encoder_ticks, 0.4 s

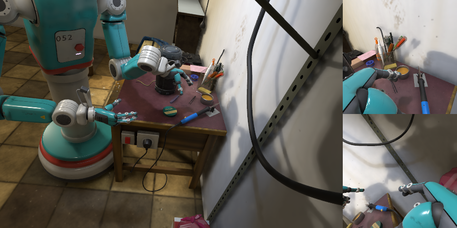R joints 36 36 -58 105 28 4 99, 363 36 549, -4 100 0, 100 4 -7, 63, tips 10 -8 81, 15 69 82, 4 70 83, -7 27 43, -14 26 39. L joints 32 0 -5 118 -51 -101 106, 411 240 577, 66 22 -72, 33 -94 1, 63, tips 10 8 81, 16 -69 82, 5 -70 83, -6 -27 44, -14 -26 39. Torso joints 19. Camera 749 -223 928, -49 59 -64, 69 71 14
2456,2460,1390,3238,2361,2099,3171,63,10,-8,81,15,69,82,4,70,83,-7,27,43,-14,26,39,2414,2045,1989,3391,1469,897,3252,63,10,8,81,16,-69,82,5,-70,83,-6,-27,44,-14,-26,39,19

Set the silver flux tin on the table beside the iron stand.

2457,2458,1389,3236,2361,2099,3172,63,10,-8,81,15,69,82,4,70,83,-7,27,43,-14,26,39,2387,2031,1878,3502,1456,890,3203,63,10,7,81,16,-70,82,4,-70,83,-6,-27,44,-14,-26,39,19
